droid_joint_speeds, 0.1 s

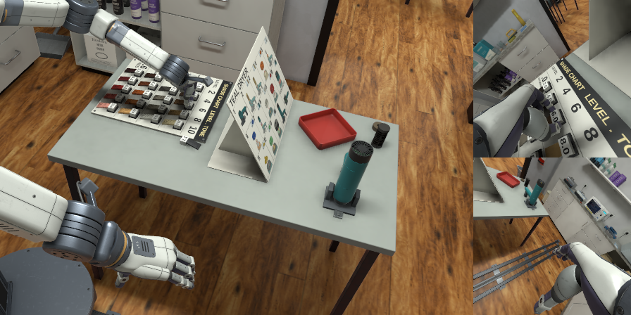R joints -4 141 -35 125 -22 1 151, 418 -450 1087, 0 0 -100, 100 0 0, 96, tips 15 -12 123, 21 106 124, 4 106 125, -13 107 122, -28 104 102. L joints 63 35 -87 70 36 -79 108, 644 318 834, 0 0 -100, -50 -86 0, 12, tips 15 -28 124, 15 -64 126, 7 -45 63, -10 -43 56, -22 -42 51. Torso joints 770. Base. Camera 388 -856 1827, 25 64 -72, 96 -27 9

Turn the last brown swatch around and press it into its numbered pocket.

[0.00, 0.00, 0.00, 0.00, 0.00, 0.00, 0.00, 0.00, 0.000, 0.000, 0.000, 0.000, 0.000, 0.000, 0.000, 0.000, 0.000, 0.000, 0.000, 0.000, 0.000, 0.000, 0.000, -0.02, -0.03, 0.00, -0.07, -0.01, 0.04, -0.01, 1.00, 0.000, 0.000, 0.000, 0.000, 0.000, 0.000, 0.000, 0.000, 0.000, 0.000, 0.000, 0.000, 0.000, 0.000, 0.000, 0.000, 0.000, 0.000, 0.00]
